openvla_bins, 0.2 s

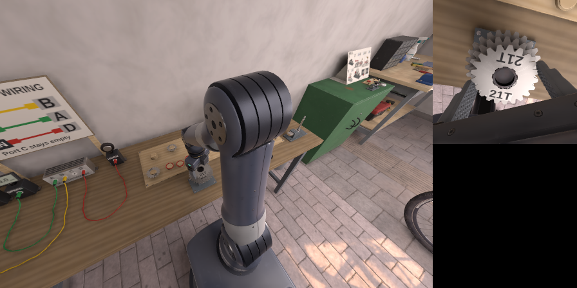R -76 116 684, 3 66 75, 53 -65 55, 88. Base. Camera 688, 0 -69 -72

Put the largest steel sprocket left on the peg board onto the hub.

129 130 127 128 128 128 180 128 128 128
